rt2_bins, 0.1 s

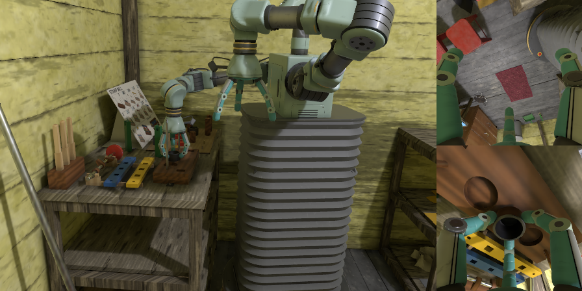R 481 -16 823, 0 -1 -100, -11 99 -1, 44, tips 0 -30 146, 26 15 146, -26 15 146. L 289 392 1068, 0 0 -100, 0 -100 0, 142, tips 0 82 147, 71 -41 147, -71 -41 147. Base. Camera 441 1311 1253, -10 -95 -29, -100 9 3

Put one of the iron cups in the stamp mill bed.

0 128 128 128 128 128 128 173 128 126 128 130 129 128 126 129 128 128 128 128 128 128 128 0 128 128 128 128 128 128 128 128 128 128 128 128
